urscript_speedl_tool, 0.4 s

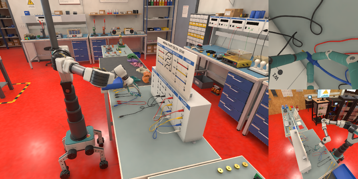R 31 701 1197, 52 85 8, -56 27 78, 15, tips 0 -21 200, 10 -3 195, -9 -2 195. Base. Camera 1619, -1 48 88, 100 1 0

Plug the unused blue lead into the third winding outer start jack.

speedl(in_tool([-0.101, -0.058, 0.086, 0.21, -0.18, -1.59]), a=5)
rq_move(225)
set_thumb([0.000, 0.000, 0.000])
set_index([0.000, 0.000, 0.000])
set_middle([0.000, 0.000, 0.000])
set_base([0.000, 0.000, 0.000])
